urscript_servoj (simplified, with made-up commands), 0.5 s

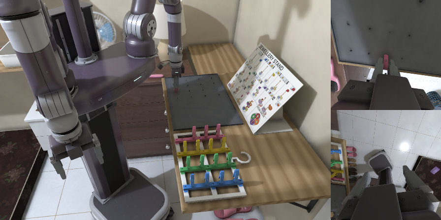R joints 21 24 0 148 1 7 -2, 280 -270 272, 1 0 -100, -34 -94 0, 94. L joints 100 26 77 73 1 3 -55, 14 454 63, 0 1 -100, 72 -69 0, 19. Torso joints 886. Base. Camera 743 -407 802, -53 56 -63, 74 67 -3
right: servoj([0.3582, 0.4216, 0.0077, 2.5800, 0.0243, 0.1258, -0.0360])
right: rq_move(0)
left: servoj([1.7441, 0.4609, 1.3461, 1.2774, 0.0223, 0.0501, -0.9615])
left: rq_move(204)
set_torso([0.886])
set_base([0.000, 0.000, 0.0000])

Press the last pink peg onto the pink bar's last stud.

left: servoj([1.7350, 0.3874, 1.3401, 1.3390, 0.0142, 0.0681, -0.9442])
left: rq_move(255)
set_base([0.000, 0.000, -0.0002])
